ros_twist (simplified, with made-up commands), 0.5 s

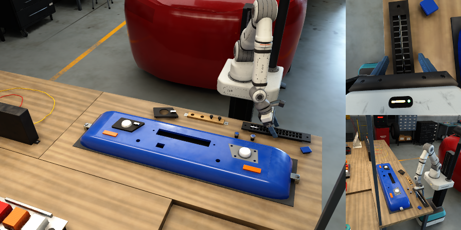R 398 244 31, -1 51 -86, 100 3 0, 78. Base. Camera 1667 212 1060, -73 -30 -62, -36 93 -2

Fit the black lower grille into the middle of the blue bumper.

twist: {linear: {x: 0.000, y: 0.000, z: -0.001}, angular: {x: 0.00, y: 0.00, z: 0.00}}
gripper: {position: 0.042}
cmd_vel: {linear: {x: 0.000, y: 0.000}, angular: {z: 0.000}}
